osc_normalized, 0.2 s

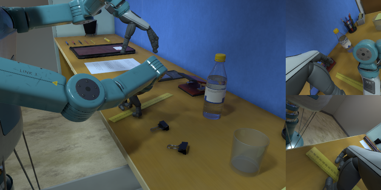R 521 41 -3, 0 0 -100, -55 83 0, 30, tips 16 16 107, 16 78 107, 6 43 74. L 569 83 228, 0 0 -100, -100 0 0, 96, tips 15 12 123, 21 -106 124, 4 -106 125. Camera 391 -740 429, 21 89 -41, 97 -22 1

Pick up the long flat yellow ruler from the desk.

[0.000, 0.000, 0.000, 0.000, 0.000, 0.000, 0.46, 0.002, 0.032, -0.007, 0.001, -0.032, -0.001, 0.000, 0.000, 0.000, 0.000, 0.000, 0.000, 0.000, 0.000, 0.000, -1.00, 0.000, 0.000, 0.000, 0.000, 0.000, 0.000, 0.000, 0.000, 0.000]
